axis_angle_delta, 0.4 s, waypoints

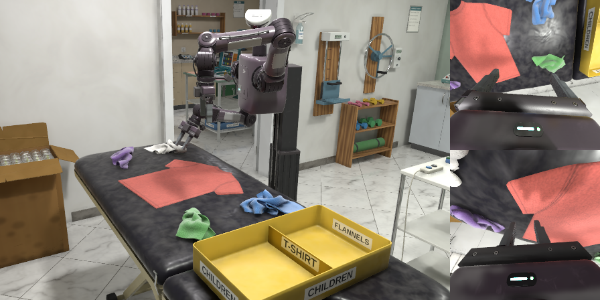R 441 -75 940, 55 18 -82, -61 75 -25, 38. L 413 455 1218, 0 0 -100, 0 100 0, 110. Base. Camera 716 1945 1576, -24 -92 -31, -97 24 2

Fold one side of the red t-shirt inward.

right position: -0.4 -4.5 -2.2; rotation: 0.38 0.60 -0.70 22.0; gripper: 3.2
left position: 0.0 0.0 0.0
base: 0.0 0.0 0.0
